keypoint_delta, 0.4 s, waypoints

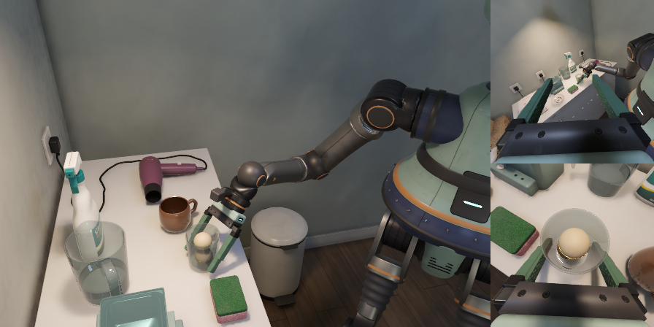R -85 702 680, -51 73 -46, -67 0 74, 80. L 463 302 468, -92 14 36, 38 16 91, 80. Camera 729, 2 54 84, 100 -3 0

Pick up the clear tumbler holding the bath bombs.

R500500500490500511510500489
